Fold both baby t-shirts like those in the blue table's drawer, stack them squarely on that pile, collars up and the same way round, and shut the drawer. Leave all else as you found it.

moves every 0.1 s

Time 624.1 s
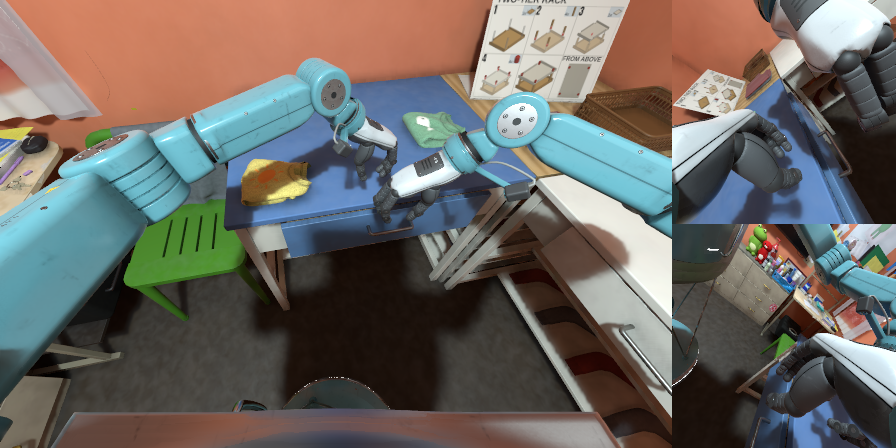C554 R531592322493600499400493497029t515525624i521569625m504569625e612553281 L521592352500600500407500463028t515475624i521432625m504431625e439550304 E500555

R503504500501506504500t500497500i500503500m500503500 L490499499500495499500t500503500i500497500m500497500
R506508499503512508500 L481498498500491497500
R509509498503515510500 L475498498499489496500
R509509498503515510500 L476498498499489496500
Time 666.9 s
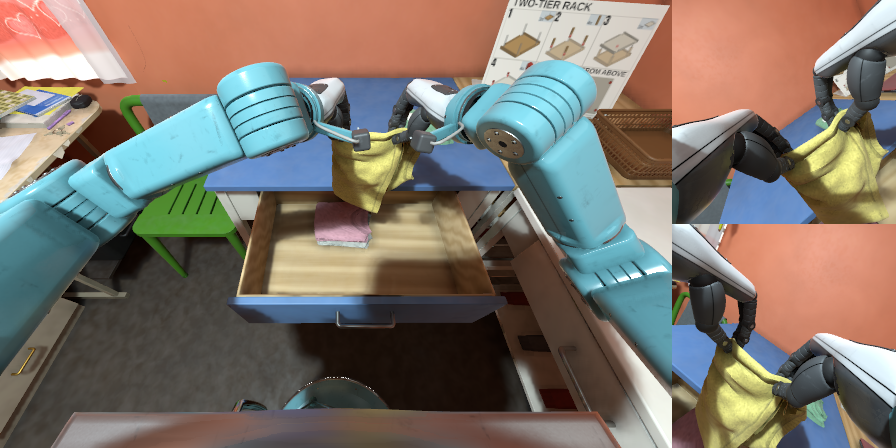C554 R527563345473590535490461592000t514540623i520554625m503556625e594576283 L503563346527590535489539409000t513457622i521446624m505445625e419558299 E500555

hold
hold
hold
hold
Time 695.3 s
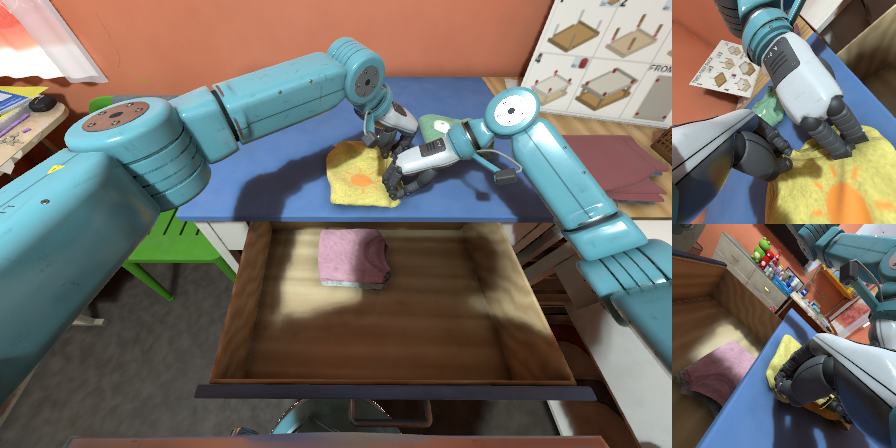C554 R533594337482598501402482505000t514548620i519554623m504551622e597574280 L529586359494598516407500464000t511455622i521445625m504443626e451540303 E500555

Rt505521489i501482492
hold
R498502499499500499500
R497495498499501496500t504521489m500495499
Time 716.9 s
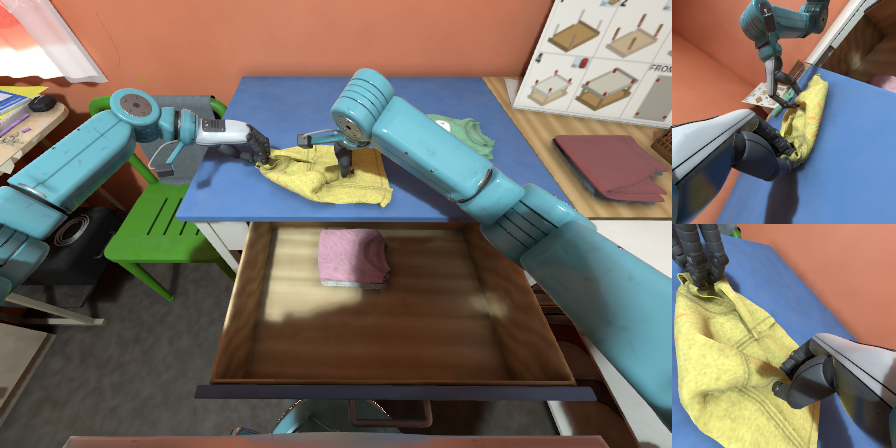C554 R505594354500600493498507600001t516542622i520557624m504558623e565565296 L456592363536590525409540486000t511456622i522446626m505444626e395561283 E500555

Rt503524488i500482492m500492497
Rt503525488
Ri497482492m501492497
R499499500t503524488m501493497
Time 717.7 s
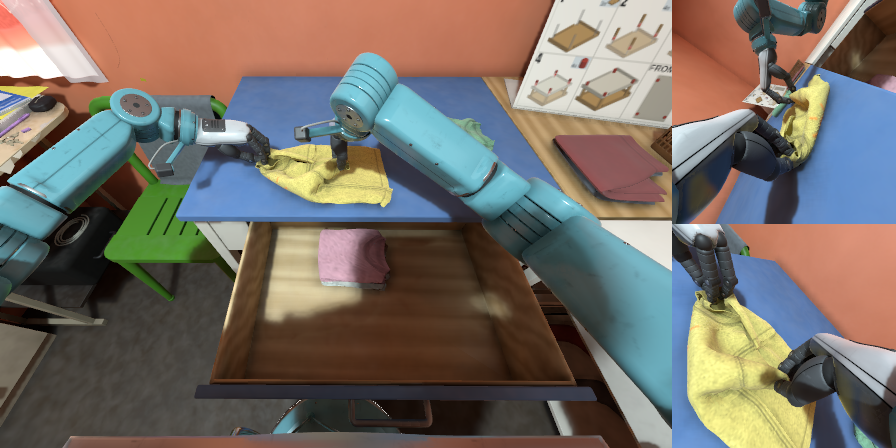C554 R503588353500600496491504599000t514545621i522557625m505556624e565564297 L456592363536590525409540486000t511456622i522446626m505444626e395561283 E500555

R491479496503492500500
R491479497503492500500
R495487498502495500500t505525487i498479490
R498495499i497479490
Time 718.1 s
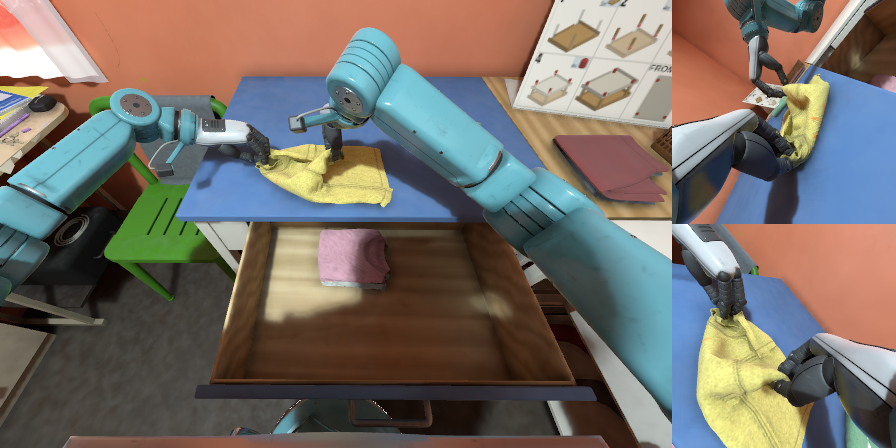C554 R499580352500600500480500598000t513545621i520557625m504555624e565561298 L456592363536590525409540486000t511456622i522446626m505444626e395561283 E500555

hold
Rm501491496
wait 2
R491491494501494501500 L498500500
R481482488502487501500i499478490
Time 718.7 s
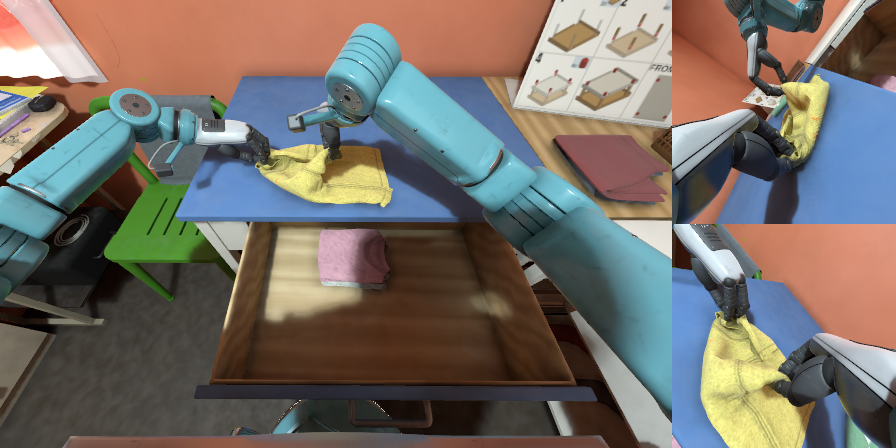C554 R497578350500600501475499597000t513545621i520557625m504556624e564560298 L456592363536590525409540486000t511456622i522446626m505444626e395561283 E500555

R475476485502484501500 L497499500
R475478483502484501500 L497499500
R473485477503483502500t505526486m500490495e494494502 L496499501
R471492471504482502500 L496499501
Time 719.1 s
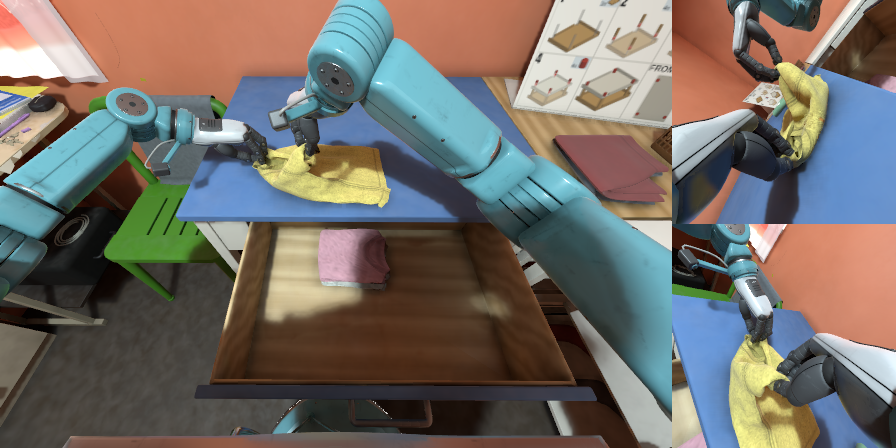C554 R488570344498600504456496590000t514544622i523556625m505555624e561557300 L455592363536590525409540486000t511456622i522446626m505444626e395561283 E500555

R470496467504482502500 L495499501
R471497466504483503500 L495500501
R475504466506485502500 L495500501
R480512466508488501500 L496500500
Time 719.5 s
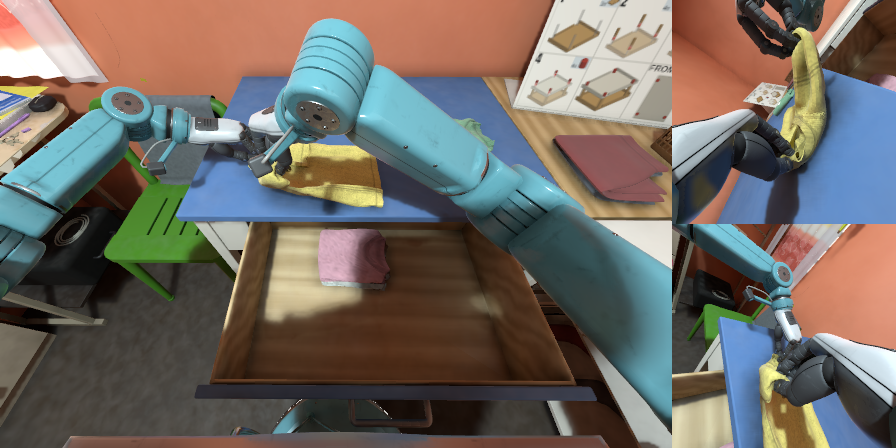C554 R475571329493599512434487574000t514545622i523556625m504555624e558560299 L453592363536590525409540486000t511456622i522446626m505444626e394561283 E500555

R482516466509490501500 L495500500
R483516467508490501500 L495500500
R487517473507493501500 L496500501
R493517480505496500500 L497500501
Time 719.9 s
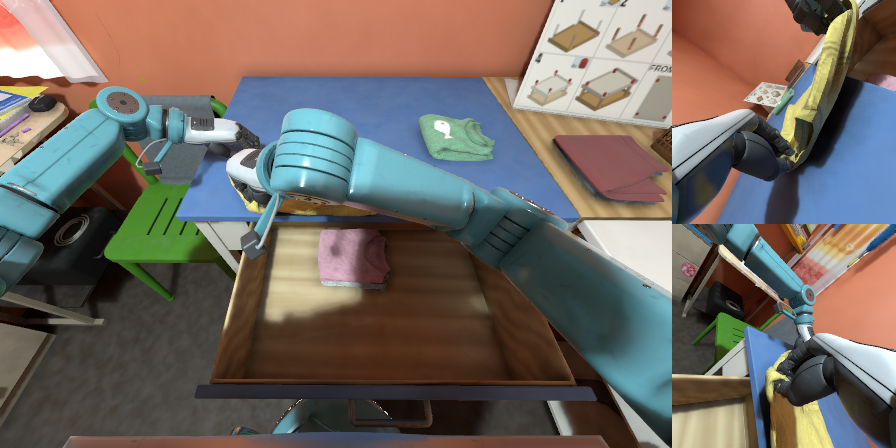C554 R468577317490597522427478564000t514545622i523556625m504555624e557566296 L451592363536590525409540486000t511456622i522446626m505444626e394561283 E500555

R496516485505498500500 L498500501
R496516486505498500500
R496516485505498500500 L498501500
R496516486504498499500 L498501500
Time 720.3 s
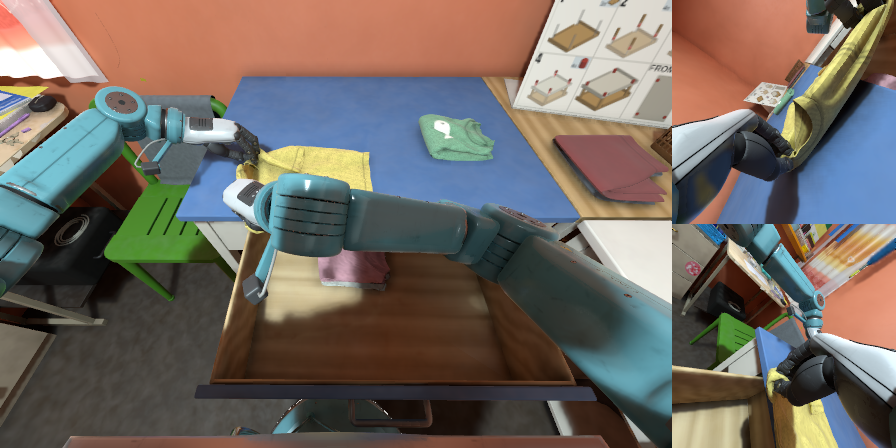C554 R467584311490595529425474560000t514545622i523556625m504555624e557571294 L450592363536590525409540486000t511456622i522446626m505444626e394561283 E500555

R498510491
R499503496501499500500 L499500501
R500500499
Lt506485494i498513494m500508496
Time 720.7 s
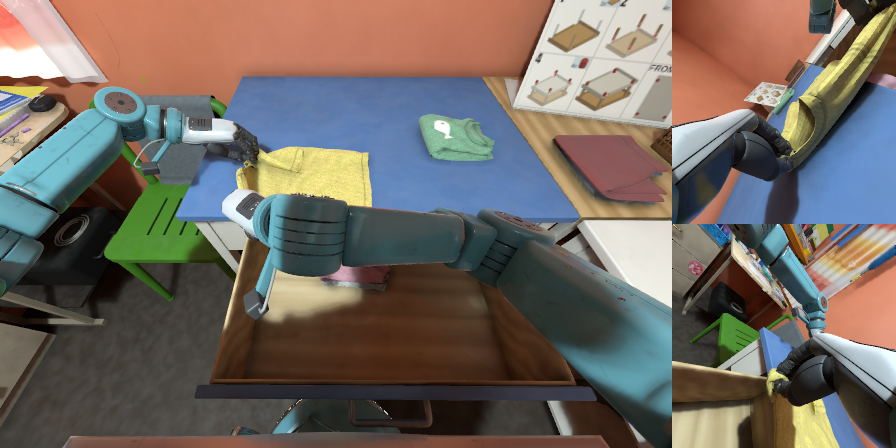C554 R466586310490595531424473559000t514545622i523556625m504555624e557573293 L450592363536590525409540486000t511456622i522446626m505444626e394561283 E500555

Lt506482492i498515493m500510495
Lt507479491i498517492m500511495
Lt507476488i499519491m501512494
Lt509473486i500522489m501513493
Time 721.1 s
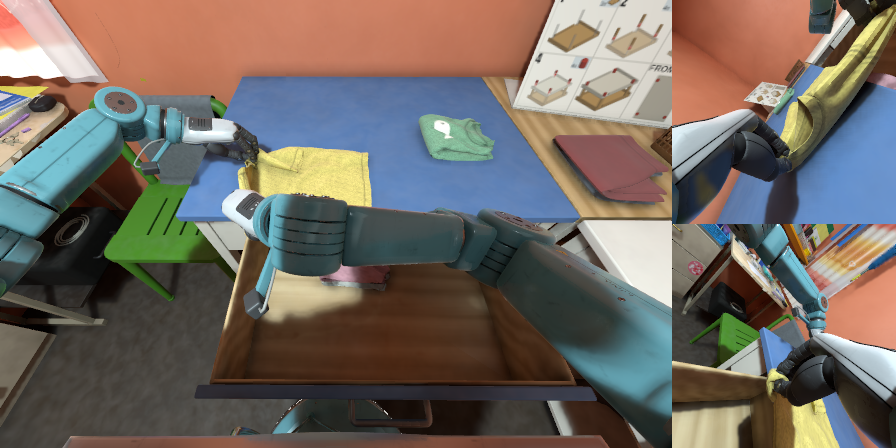C554 R466586310490595530424473559000t514545622i523556625m504555624e557573293 L450592363536590525409540486000t510456622i519446625m504444626e394561283 E500555

Lt510472485i501523489
hold
L500500500t508475487i497520490m501512494
Lt506481492i498515493m501510495
Lt505489496i498510496m501507497
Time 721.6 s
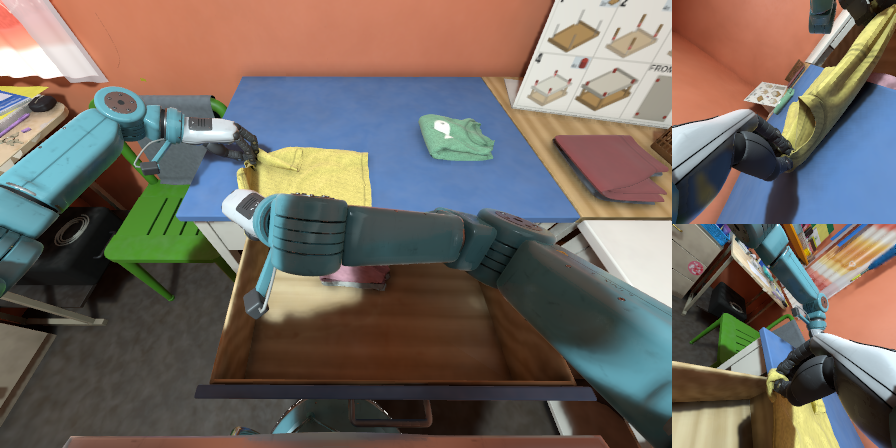C554 R466586310490595530424473559000t514545622i523556625m504555624e557573293 L450592363536590525409540486000t512455622i524448625m503444626e394561283 E500555

hold
Li496509496
hold
R500502499 L500501500498501502500
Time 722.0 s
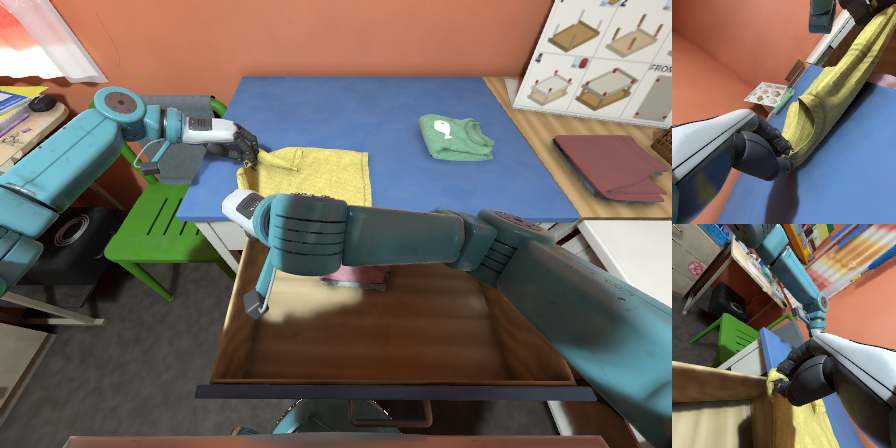C554 R466586310490595530424473559000t514545622i523556625m504555624e557573293 L450592363536590525409540486000t511455622i522447625m503444626e394561283 E500555

R500508499e503501500 L500504501496502506500
R500512499 L499505502494502509500t505490496i498509496
R501509500 L497504501495501509500t505496499i498504498m501504498
R501505499 L496501500497501507500t504505501i499498499m501500498e501489505
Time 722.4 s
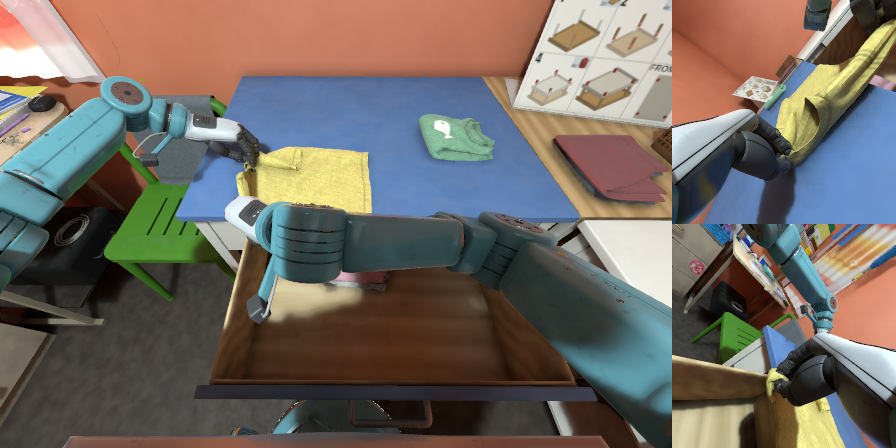C554 R466589310490595530424473559000t514545622i523556625m504555624e558574292 L449593363528594518406531486000t511455622i522447625m503444626e396557286 E500555

R500504499 L495500499498501505500t504514502i499490500m501493499
R500504499 L494500500498500504500t504509502i499495500m501497499
R501504500 L495500499498500504500t502511501i499491500m500493500
R501503500 L496500499498501505500t500505500i500494500m500497500
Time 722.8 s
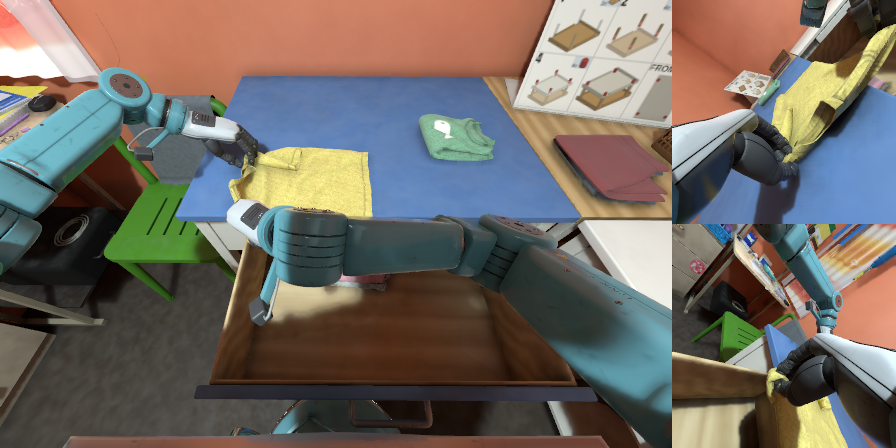C554 R467591309490595530424473559000t514545622i523556625m504555624e559574292 L446594363521597515404523485013t515467625i521439625m504439625e396554287 E500555

R500504499 L496500499498501505500t500508500i500489500m500492500
R500503499 L494500500498501505500t500508500i500490500m500491500
R500502500 L488500500498501505500i500494500
L483500501498501505500i500499500
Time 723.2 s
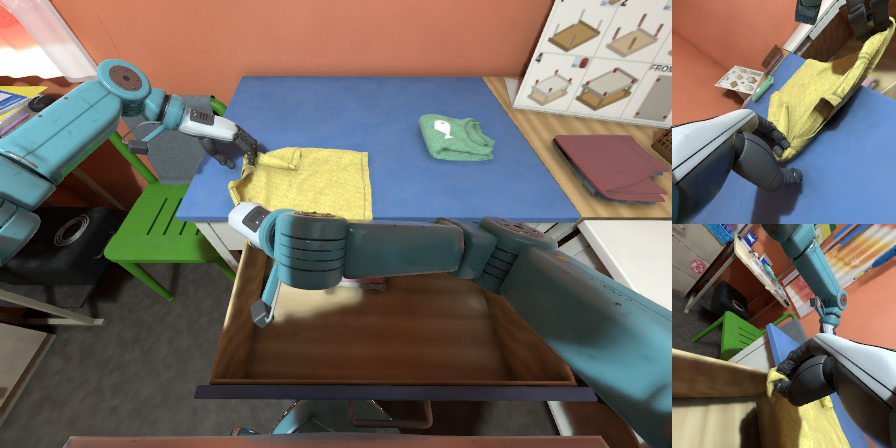C554 R467592309490595530424473559000t514545622i523556625m504555624e559575291 L443594363514598512402515486033t515476624i521427625m504429625e397552288 E500555

L481500500498500506500
L481500500499500506500
L480501500499501506500
L481501501498501506500
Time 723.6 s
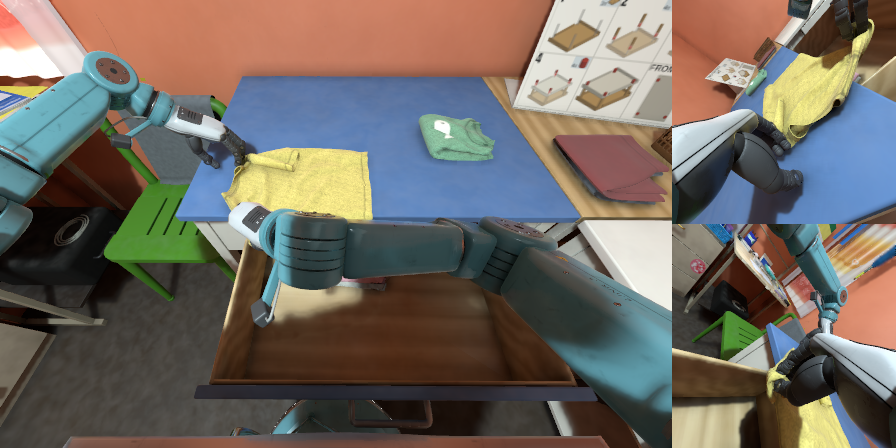C554 R467592309490595530424473559000t514545622i523556625m504555624e559575291 L435594363506599510401507487034t515478624i521428625m504428625e397550289 E500555

L482500501498501506500
L486494499499500505500t500497500i500503500m500503500
L495478495500500503500t500494499i500502500m500501500
L504464491t500498500i500500501
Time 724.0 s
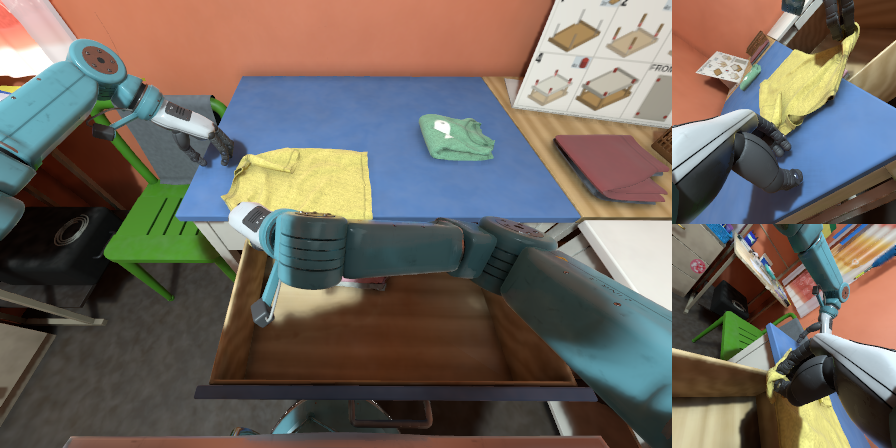C554 R467592309490595530424473559000t514545622i523556625m504555624e559575291 L429590362499600508401500487030t516475624i521430625m504430625e396547289 E500555

L509458489t500497500i500501500m500501500e490481496
L516464488499500500500t500492498i500505499m500503499
L532479484498501500500t499500500i500503500m500503500
L546493481t500496499i500503499m500501500
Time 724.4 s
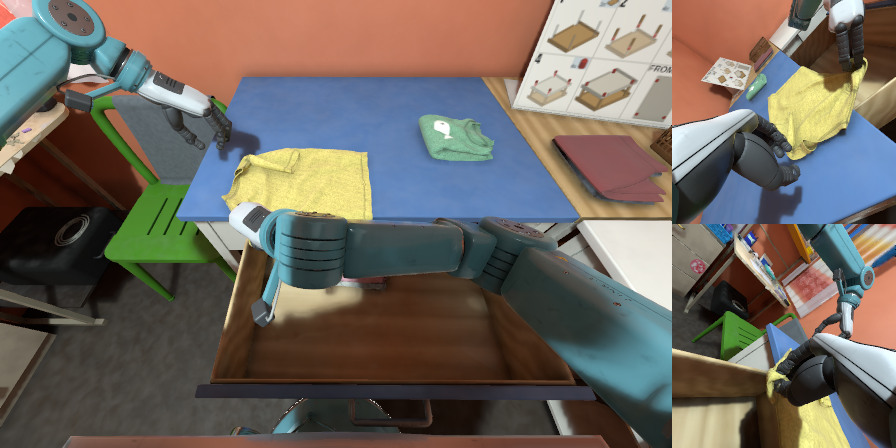C554 R467592309490595530424473559000t514545622i523556625m504555624e559575291 L437577357499600508401500488022t515470623i521433625m504432624e393542288 E500555

L552498479498502499500t500504501i500499501m500499501
L552498478498502499500m500500501
L552498478498502499500e508500507
L544499482m500501500
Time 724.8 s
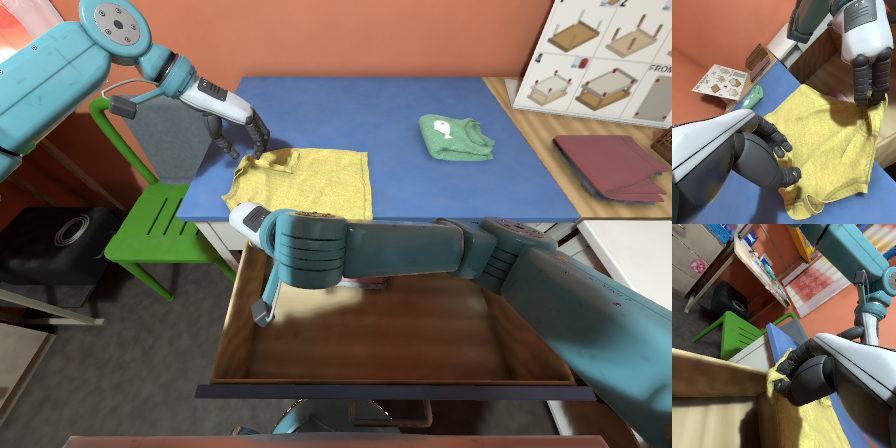C554 R467592309490595530424473559000t514545622i523556625m504555624e559575291 L458576348499600506400500490026t515473624i521432626m504432626e395543289 E500555

L525499490
hold
hold
hold
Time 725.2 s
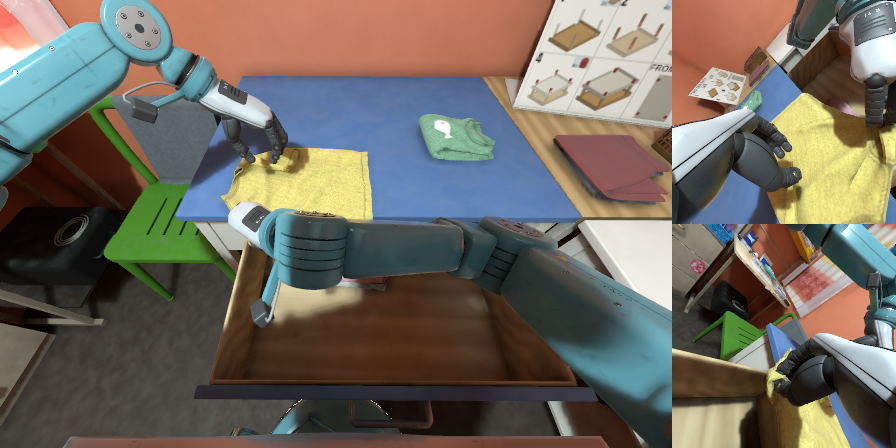C554 R467592309490595530424473559000t514545622i523556625m504555624e559575291 L464575345499600505400500491026t515473624i521432626m504432625e397543290 E500555

L501500503499494500500t500502500i500499500m500499500
L503500506499487499500t500503500i500498500m500498500
L504500508499484499500t500502500
L504501508498484499500
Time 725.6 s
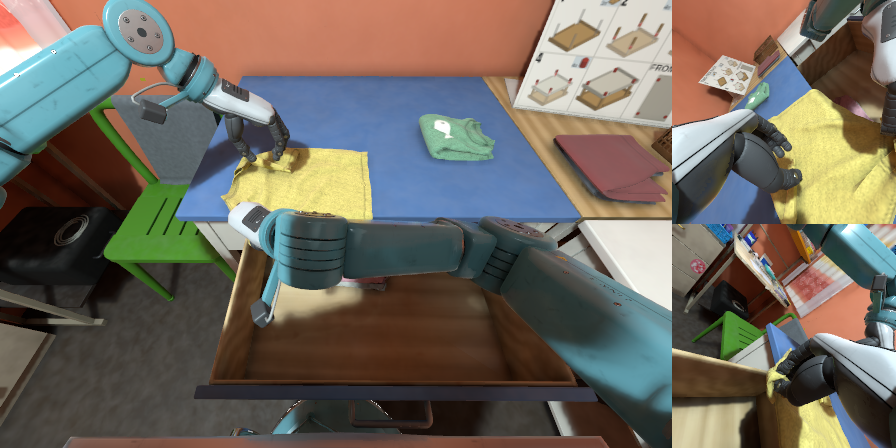C554 R467592309490595530424473559000t514545622i523556625m504555624e559575291 L465575347500600504403500476030t515476624i521430626m504431625e396543290 E500555

L504500508498484500500
L504500509499483500500
L503500508499483500500
L503501508499484499500
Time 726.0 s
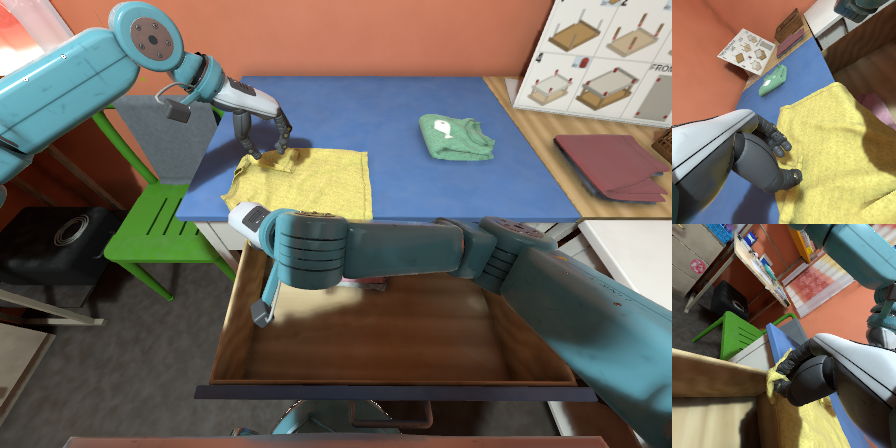C554 R467592309490595530424473559000t514545622i523556625m504555624e559575291 L467575350499600501411500454030t515476624i521430626m504430626e397542290 E500555

L504501508499484499500
L504501508499484499500t500502500i500498500m500498500
L504502507500483500500t500504500i500496500m500496500e502495501
L504504506500483500500t500504500e502495501
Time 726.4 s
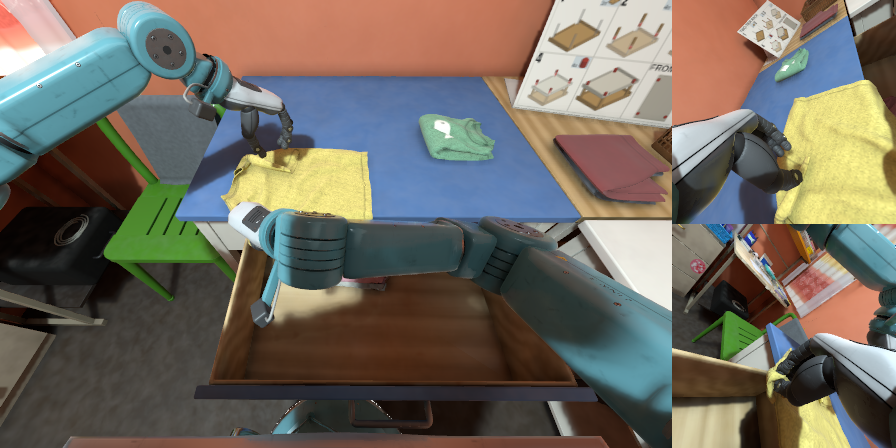C554 R467592309490595530424473559000t514545622i523556625m504555624e559575291 L469576354500600499425500434034t515477624i521428626m504428626e398541291 E500555

L504505505500484500500
L504507505500484500500
L504506506500484500500
L505505505500484500500
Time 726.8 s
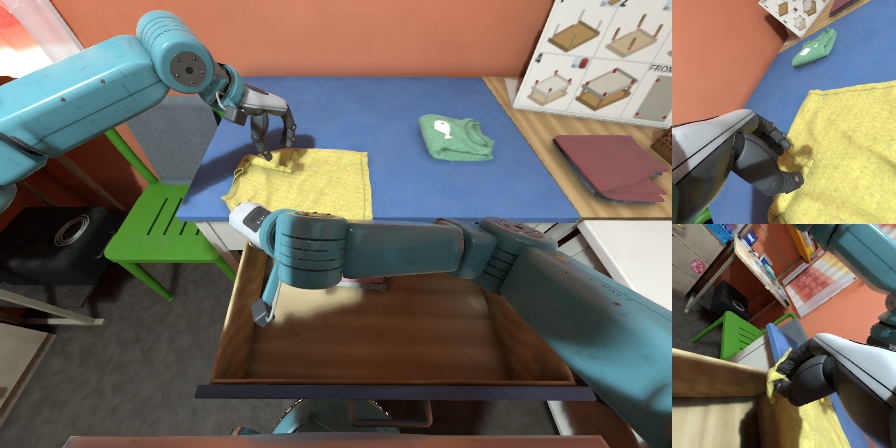C554 R467592309490595530424473559000t514545622i523556625m504555624e559575291 L470578356500600499440500420038t515480624i521426626m504426626e400541292 E500555

L505505505500483500500
L504506505500483500500
L504506506500484500500
L504506505500485501500
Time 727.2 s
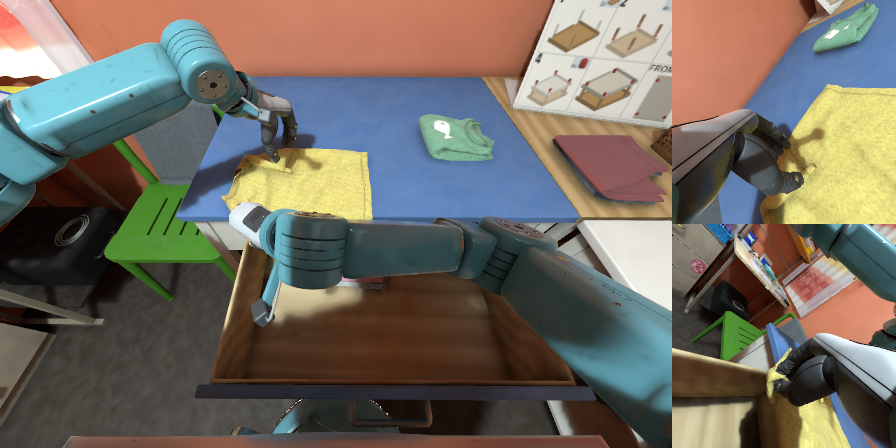C554 R467592309490595530424473559000t514545622i523556625m504555624e559575291 L472581358501600499463499407038t515480624i521426626m504426626e403541294 E500555

L503503503501490501500
hold
hold
hold
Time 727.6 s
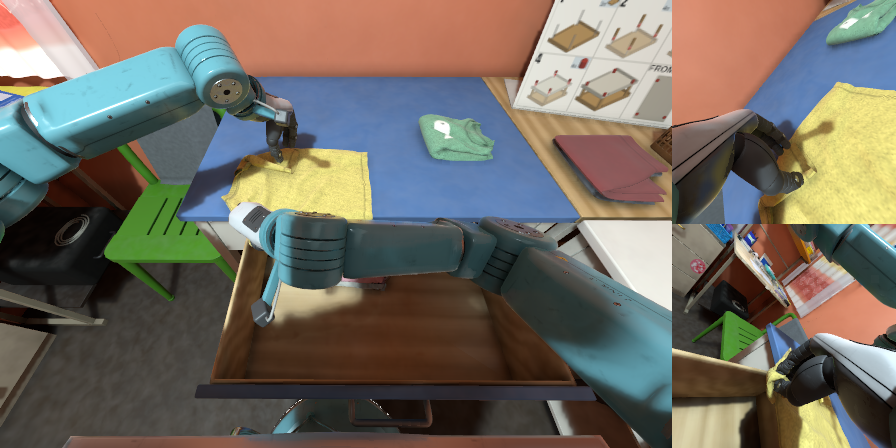C554 R467592309490595530424473559000t514545622i523556625m504555624e559575291 L473582359500600500471500404038t515480624i521426626m504426626e405542295 E500555

hold
L498515499501500499500t500502500i500498499m500498499
L496528498503500499500e492513494
L497527499m500498500e493512495
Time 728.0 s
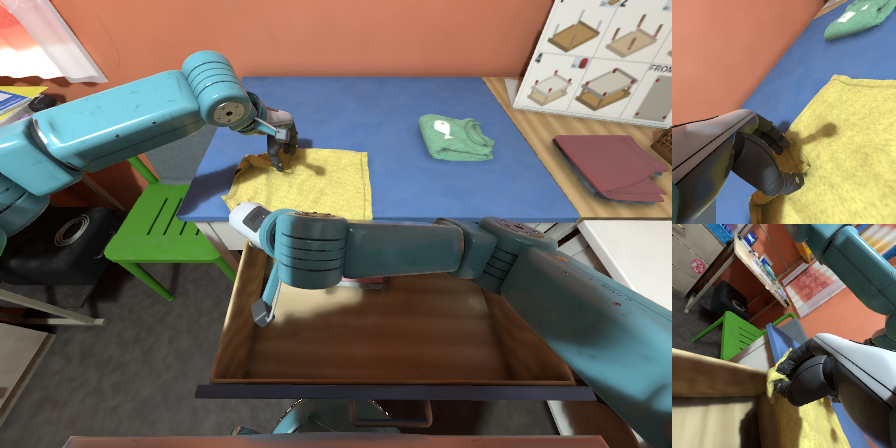C554 R467592309490595530424473559000t514545622i523556625m504555624e559575291 L472589359501600502471502404041t515481624i521425625m504425625e404544294 E500555

L499517500i500499500e498507498
L500512500
L500511500
L500507500
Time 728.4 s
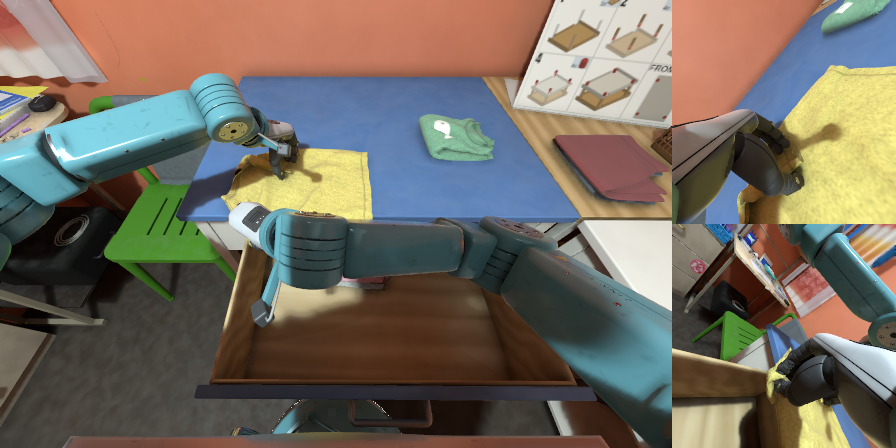C554 R467592309490595530424473559000t514545622i523556625m504555624e559575291 L472594359501600503471503404042t515482624i521424625m504424625e403547293 E500555

hold
L500500500
Lt500497500i500501500m500501500
Lt501491499i500505500m500503500
Lt501484497i500509499m500505499
Lt501485497i500510499m500506499
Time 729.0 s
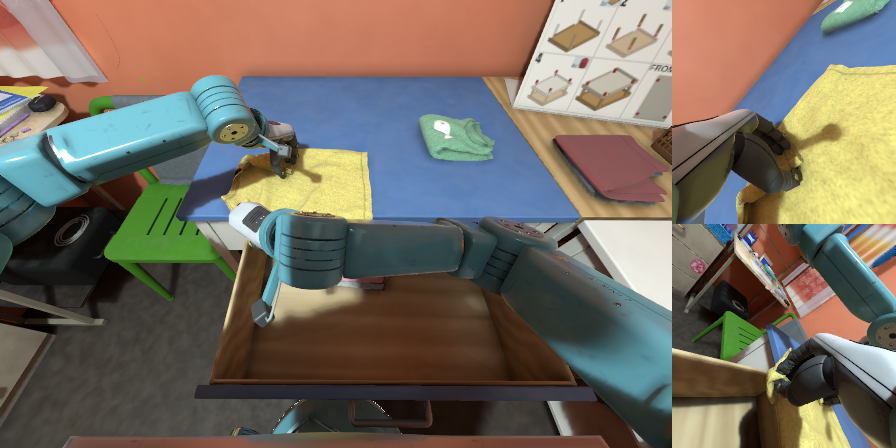C554 R467592309490595530424473559000t514545622i523556625m504555624e559575291 L472594359501600503471503404030t516473623i521429625m504427625e403547293 E500555

L500500501t501488497i500509498m500506498
Lt500496500i500504500m500504500
L501500501t500501501m500503500
L501500501t499504502i500499501
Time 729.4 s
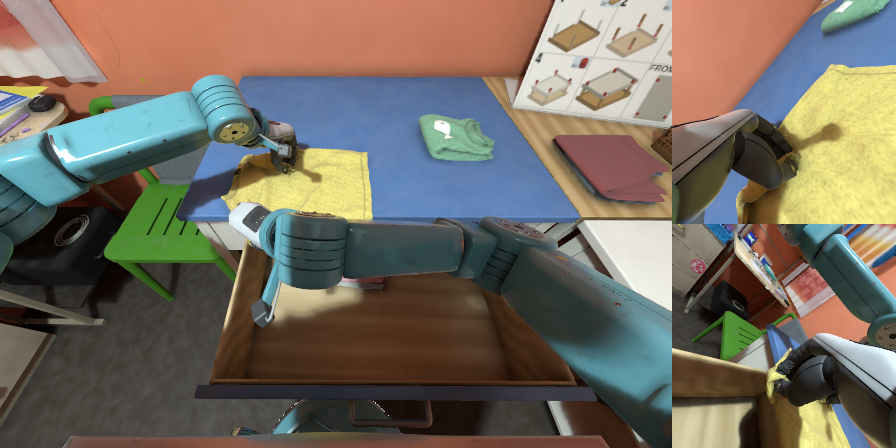C554 R467592309490595530424473559000t514545622i523556625m504555624e559575291 L472594359501600503471503404014t516464622i521436624m504432624e403547293 E500555

Lm500502500
L500500501t500503501
L500500501t500501500
L500500501
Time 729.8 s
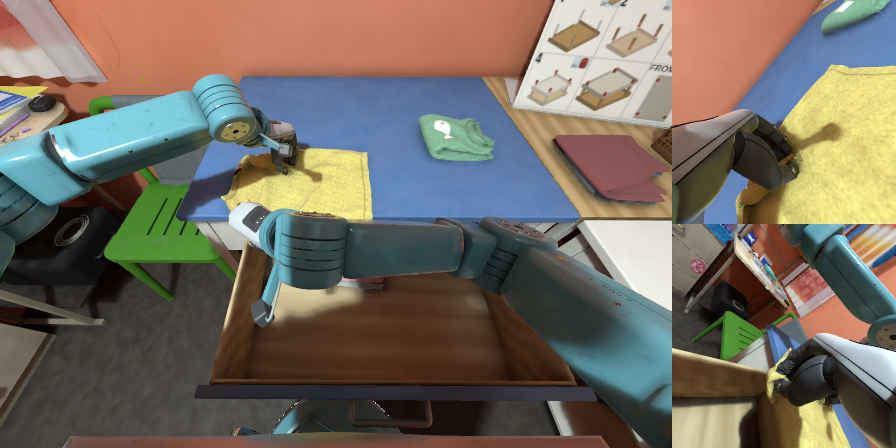C554 R467592309490595530424473559000t514545622i523556625m504555624e559575291 L472594360501600503471503404017t516467623i521436624m504434624e404547294 E500555

L500500501
Lt500498500i500501500m500501500
L500501501t501492498i500505499m500503500
Lt501484495i500510497m500506499
Li500510497
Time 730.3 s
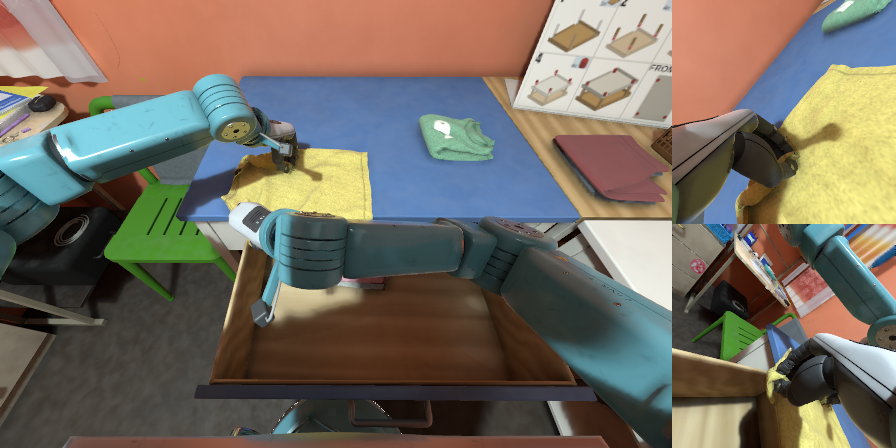C554 R467592309490595530424473559000t514545622i523556625m504555624e559575291 L472594360501600503471503404010t516463622i521439624m504436624e404547294 E500555

L500500500t501490497i500508498m500505499
L501500501
Lt501489496i499510497m500504499
Lt502479490i499516493m500508497
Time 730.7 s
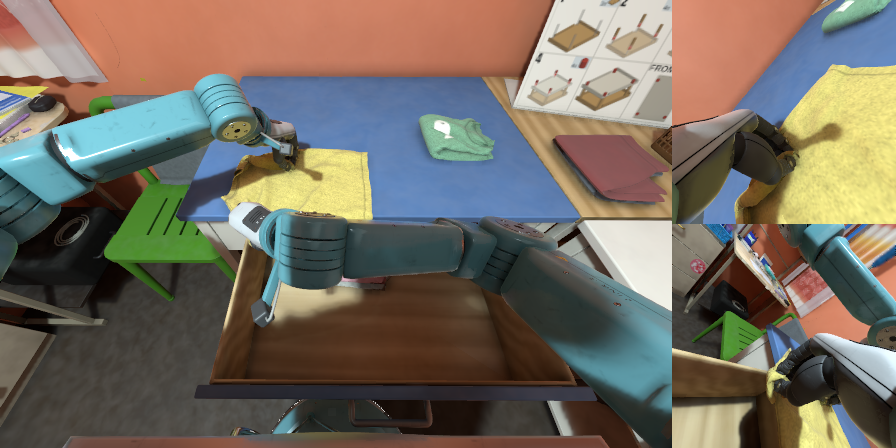C554 R467592309490595530424473559000t514545622i523556625m504555624e559575291 L472594360501600503471503404001t516457621i521441624m504442623e404548294 E500555

Lt503478489i499518493m500508497
Lt503477488i499518492
Li498519492m501507497
Lt503477488m501508497
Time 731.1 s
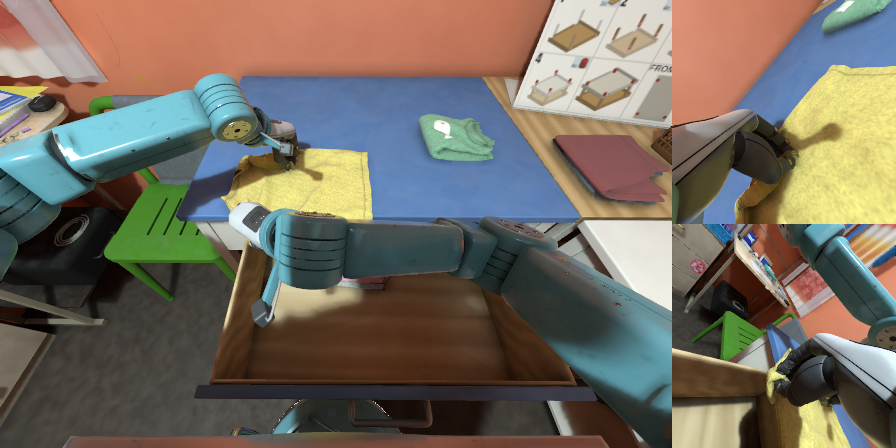C554 R467592309490595530424473559000t514545622i523556625m504555624e559575291 L472594360501600503471503404000t516456621i520441624m504443623e404547294 E500555

L499499501t503476488i499520491
L498493502500502500500
L497486504499504500500m500508497
L497482505498505500500i497520491
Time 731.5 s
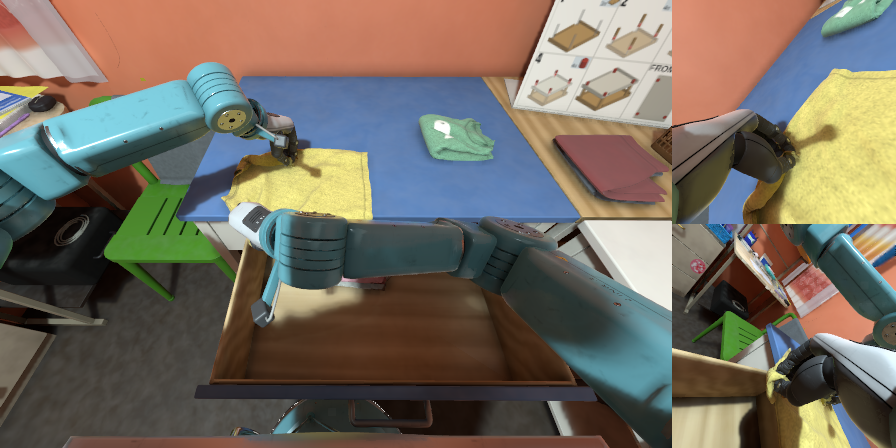C554 R467592309490595530424473559000t514545622i523556625m504555624e559575291 L471590361501600502468502405000t517455621i524442624m505444624e404546294 E500555

L497482505498505500500m500509496
L498482505499505501500t502476488i496520491
L498483505499504501500
L499489503499503500500
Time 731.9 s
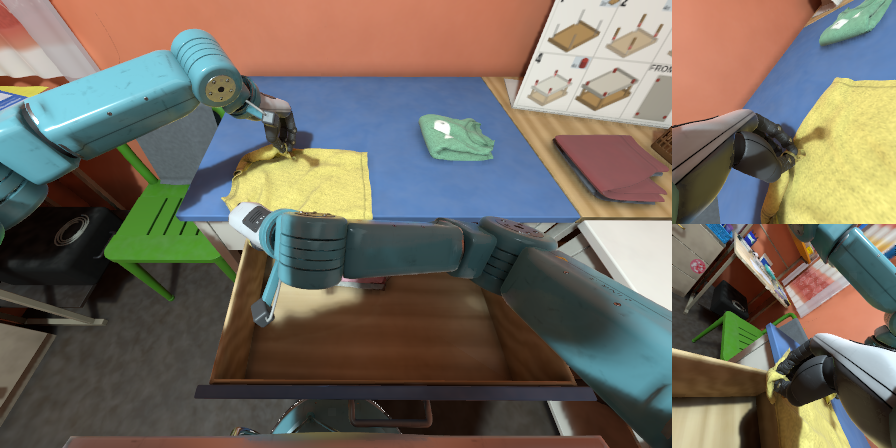C554 R467592309490595530424473559000t514545622i523556625m504555624e559575291 L471583363500600500462500408000t516455621i527445624m504444624e404542295 E500555

Lt503476487i493517492m500510496
Li492516493
hold
Li493517492
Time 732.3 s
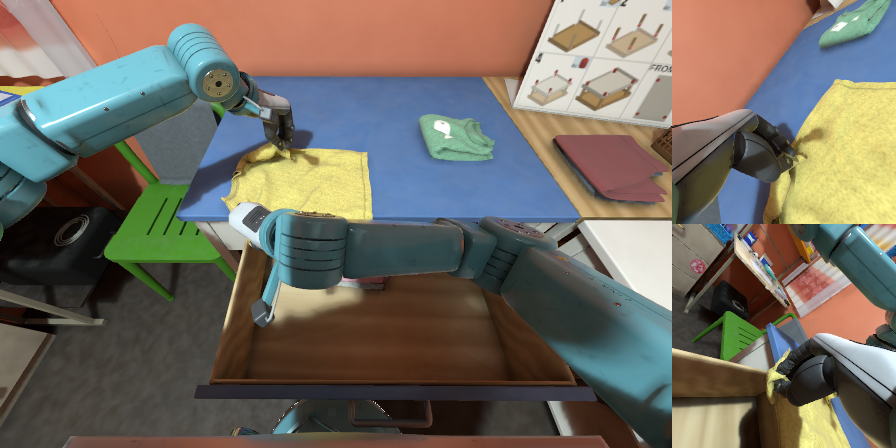C554 R467592309490595530424473559000t514545622i523556625m504555624e559575291 L471583363500600500461500408000t512454621i521444625m503444625e404542295 E500555

Lt506476487i498520490
hold
Lm502512494
hold
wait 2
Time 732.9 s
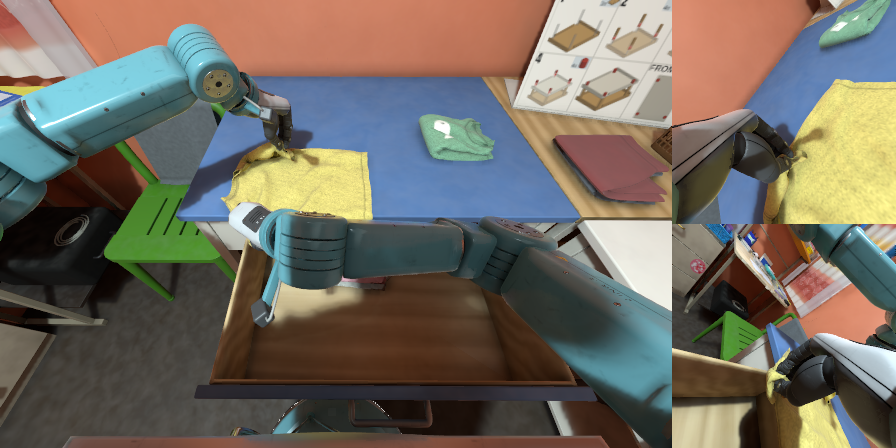C554 R467592309490595530424473559000t514545622i523556625m504555624e559575291 L471583363500600500461500408000t510454621i518444624m503443625e404542295 E500555

hold
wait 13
L496495510500504500500
L493490520500508500500
L492486525500509500500
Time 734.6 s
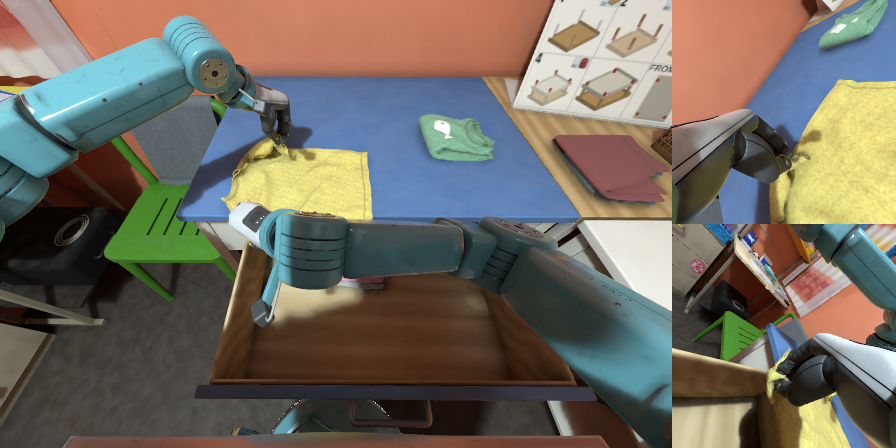C554 R467592309490595530424473559000t514545622i523556625m504555624e559575291 L469581367500600499456500410000t510454621i518444624m503443625e406541296 E500555

L493488524501509500500
L493496525503508502500
L492506526505507503500e513499506
L493510526506506503500
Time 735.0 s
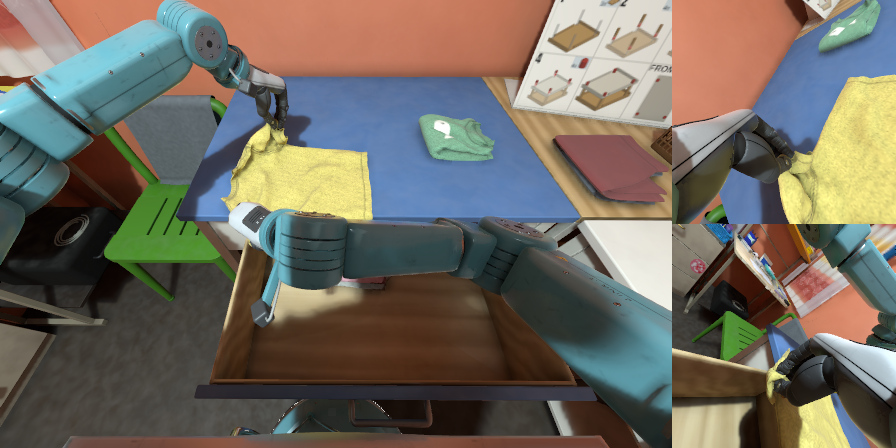C554 R467592309490595530424473559000t514545622i523556625m504555624e559575291 L466579378498600502446501416000t510454621i518444624m503443625e412540298 E500555

L493510525507506503500
L496511520506504502500
L498513516504501501500
L499514513503500501500
